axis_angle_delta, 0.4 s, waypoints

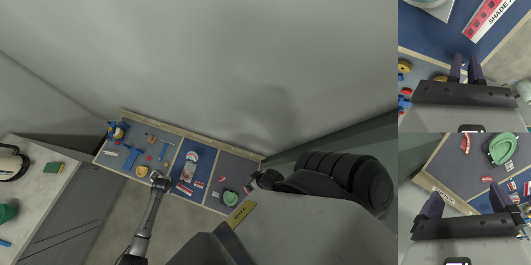R 20 -260 223, 0 0 -100, 0 100 0, 94. L 315 119 32, -5 -5 -100, -75 66 0, 17. Base. Camera 202 -36 961, 27 -23 -94, -65 -76 0

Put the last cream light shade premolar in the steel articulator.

left position: 0.2 0.2 -0.8; rotation: 0.00 -0.01 1.00 0.5
base: 0.0 0.0 0.0
